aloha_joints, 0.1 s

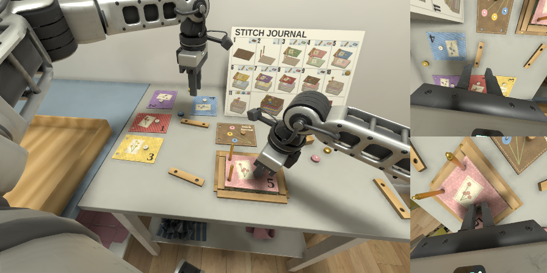R joints 74 18 -84 97 -105 82 -1, 415 16 40, 4 17 -98, 98 -20 0, 14. L joints 101 41 -101 73 -81 89 -49, 541 268 147, 0 0 -100, -99 -17 0, 30. Torso joints 343. Base. Head 25 46. Camera 113 34 438, 63 30 -72, 43 -90 0
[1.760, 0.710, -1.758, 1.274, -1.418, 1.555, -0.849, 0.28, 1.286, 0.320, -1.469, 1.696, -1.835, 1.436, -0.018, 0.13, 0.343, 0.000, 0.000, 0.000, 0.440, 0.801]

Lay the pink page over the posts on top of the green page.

[1.759, 0.710, -1.758, 1.274, -1.417, 1.555, -0.849, 0.28, 1.284, 0.320, -1.470, 1.695, -1.837, 1.435, -0.019, 0.25, 0.343, 0.000, 0.000, 0.001, 0.439, 0.801]
